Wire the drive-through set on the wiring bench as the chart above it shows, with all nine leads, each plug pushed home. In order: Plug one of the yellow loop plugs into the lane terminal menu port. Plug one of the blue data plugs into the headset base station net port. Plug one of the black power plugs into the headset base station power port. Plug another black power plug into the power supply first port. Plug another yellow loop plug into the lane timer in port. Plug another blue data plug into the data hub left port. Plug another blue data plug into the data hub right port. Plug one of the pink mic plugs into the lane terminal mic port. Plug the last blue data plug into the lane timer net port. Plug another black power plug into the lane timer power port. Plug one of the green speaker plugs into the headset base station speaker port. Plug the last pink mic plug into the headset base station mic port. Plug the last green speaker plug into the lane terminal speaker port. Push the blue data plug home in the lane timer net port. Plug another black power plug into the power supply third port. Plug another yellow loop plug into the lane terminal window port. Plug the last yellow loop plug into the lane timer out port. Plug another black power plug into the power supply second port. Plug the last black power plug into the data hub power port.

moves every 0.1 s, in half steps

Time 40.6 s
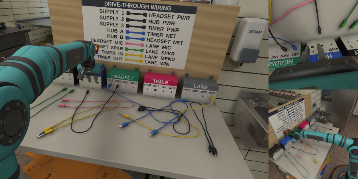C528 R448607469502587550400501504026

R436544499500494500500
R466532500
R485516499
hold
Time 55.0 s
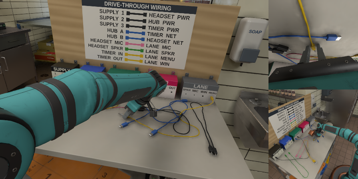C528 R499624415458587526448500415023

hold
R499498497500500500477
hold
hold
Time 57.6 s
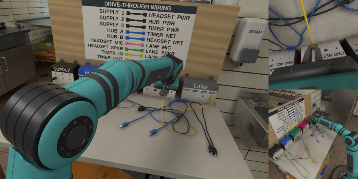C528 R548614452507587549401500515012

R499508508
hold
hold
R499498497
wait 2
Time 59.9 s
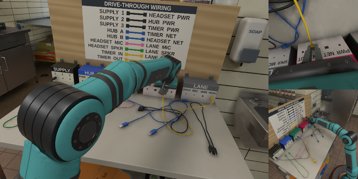C528 R549615461509585552401500516012

R501496515
R501496515
R501496515
R500496517
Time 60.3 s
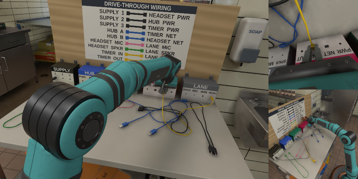C528 R549615463509585552401500516012

R502496522
R498498499500500500500
R498498499503500499500
hold
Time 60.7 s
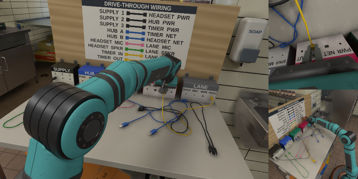C528 R549615463509585552401500516012

hold
hold
hold
R496496499504500500500
R497496497
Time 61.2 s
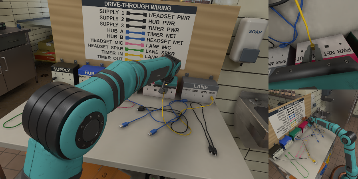C528 R549615463509585552401500516012

hold
R498496495
hold
hold
R497496497500498500511
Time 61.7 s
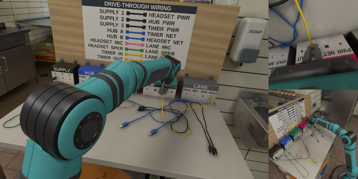C528 R549615463509584553401500516015

R497492497
R497476490
R495454479500498500500
R483432459498488499500
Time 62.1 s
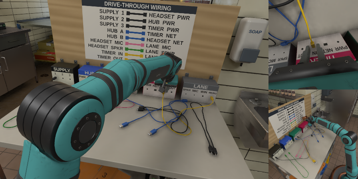C528 R549610460508584553401500515023

R472424443498472499500
R460444436498454499500
R453470437497440501503
R448492440497432501500
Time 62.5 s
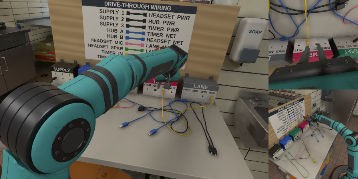C528 R541601449493585552401501485026

R447498442497430501500
R446498439498430499500
R446500439496428499500
R446500439496428499500
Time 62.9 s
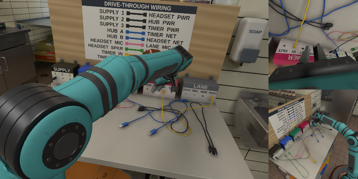C528 R532602439473586543417502444026

R446500439496428500500
R446500439496430500500
R446500439497430501503
R446500439498430499500
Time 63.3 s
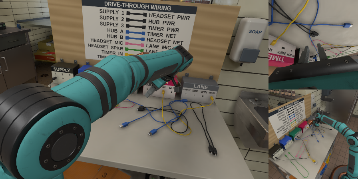C528 R523602428458587527449501414029

R447498437498430499500
R447498437497430497500
R446500439497428497500
R446500439497428497500
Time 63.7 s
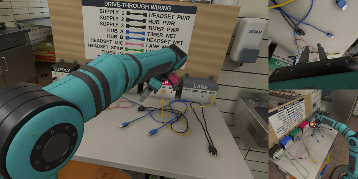C528 R513602417452588506491502400029

R448502440496428499500
R449504438498430499500
R446512439499430497500
R448528440499432497500
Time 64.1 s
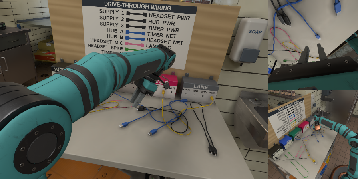C528 R504604406456589485535501406029

R451542443499434497500
R461550455499448497500
R471544468499464497500
R484528481498480499500
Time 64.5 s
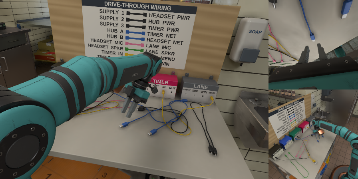C528 R497612399464589472561500421029

hold
hold
hold
R501510498
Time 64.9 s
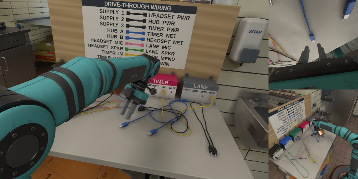C528 R497613399464589471563500423029

R500524500499500502500
R500538500499500504500
R500546500496500505497
R501542498
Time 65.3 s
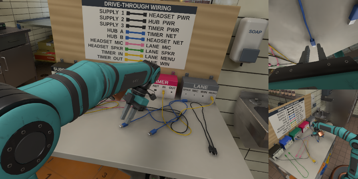C528 R497621399462587469563500423026

R501532498
R501516498499498502500
hold
R498500499500500500500
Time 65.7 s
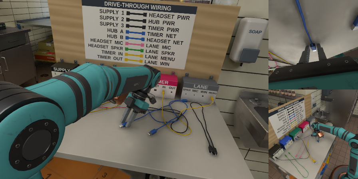C528 R498624399461587468564500423026

hold
hold
R499498497500500500474
hold
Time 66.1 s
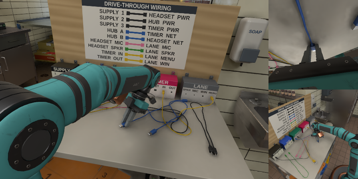C528 R498624399461587469564500423015

hold
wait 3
R497476501500506500500
R498452506500512500500
R496418511500522500500
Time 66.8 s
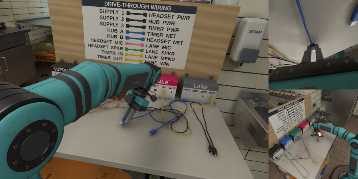C528 R498619400460587470560500420015

R494394517500530500500
R491382531500542500500
R488386544502552501500
R486408561502560501500
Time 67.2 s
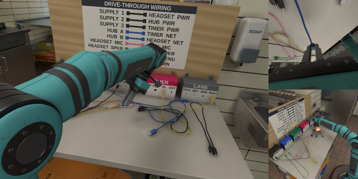C528 R496599406454587482536500407015

R483432575502566501500
R482452583502568501500
R481464585502570501500
R481468585504570501500
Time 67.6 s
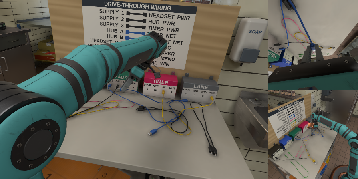C528 R493591421451587502494499400015

R478470586504570501500
R471476583504570501500
R463482580502570501500
R448492575503570499500
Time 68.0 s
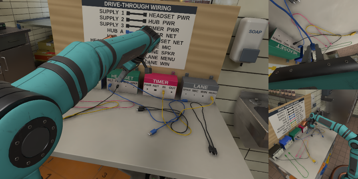C528 R488587436456587523452499412015

R435504570503570499500
R419516561503570499500
R407526555504570500500
R397534553504570500500
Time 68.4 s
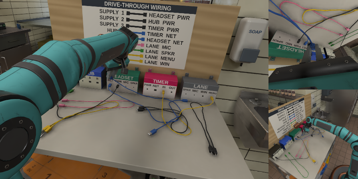C528 R474591448471587540419500441015

R391538551503570499500
R391538551503570499500
R391540551502570501500
R394544554502568501500
